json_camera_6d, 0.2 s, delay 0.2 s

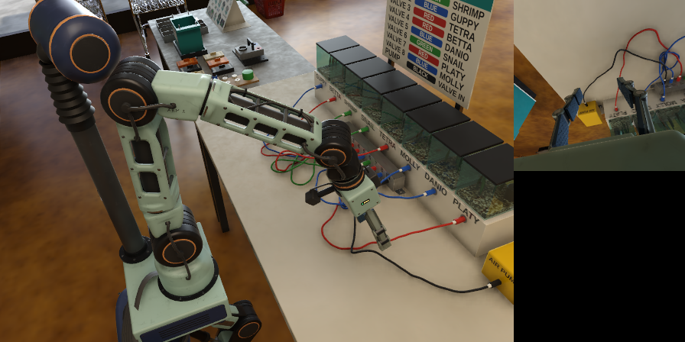R 255 127 934, 43 62 65, -33 -57 76, 80. Base. Camera 929, -10 -77 -63
{"arm": {"position": [0.255, 0.127, 0.934], "rotation": [-0.843, 0.537, 0.037, -0.328, -0.567, 0.756], "gripper": 0.080}, "base": [0.000, 0.000, 0.000]}

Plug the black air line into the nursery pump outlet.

{"arm": {"position": [0.249, 0.125, 0.933], "rotation": [-0.847, 0.531, 0.029, -0.330, -0.569, 0.753], "gripper": 0.080}, "base": [0.000, 0.000, 0.000]}
